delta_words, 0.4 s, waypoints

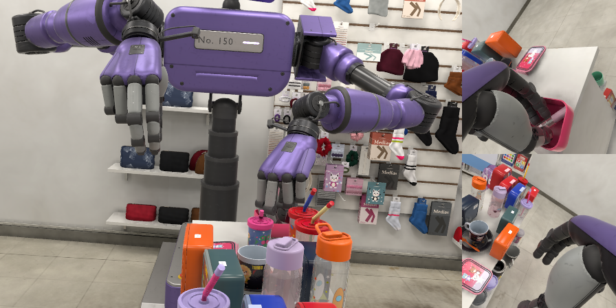R -172 188 1047, 11 99 0, 1 0 -100, 102, tips 26 17 218, 42 146 220, 11 146 219, -17 71 116, -38 68 105. L 158 423 1215, 7 100 0, 55 -4 84, 17, tips 26 -59 218, 42 -102 218, 11 -102 219, -18 -75 98, -40 -73 90. Camera 455, 1 20 98, 100 -7 0

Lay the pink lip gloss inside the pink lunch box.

R right 0 close 1t500500500i500500500m500500500r500500500l501500500 L right 0 open 6t500503500i500497500m500497500r500500500l500500501
